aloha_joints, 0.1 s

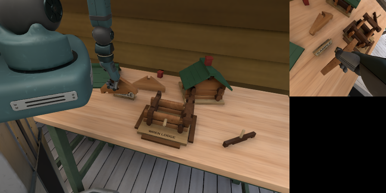R joints -57 44 133 3 95, 214 297 946, -48 37 -80, 63 -49 -60, 0, tips 57 90 71, 22 57 85, 5 58 90. Torso joints 834. Base. Camera 132 -428 1375, 30 76 -57, 93 -35 2
[-0.995, 0.775, 2.326, 0.044, 1.655, 0.00, 0.057, 0.090, 0.071, 0.022, 0.057, 0.085, 0.005, 0.058, 0.090, 0.834, 0.000, 0.000, 0.000]

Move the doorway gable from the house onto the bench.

[-1.009, 0.877, 2.282, -0.018, 1.671, 0.00, 0.047, 0.092, 0.068, 0.022, 0.057, 0.085, 0.005, 0.057, 0.090, 0.834, 0.000, 0.000, 0.000]
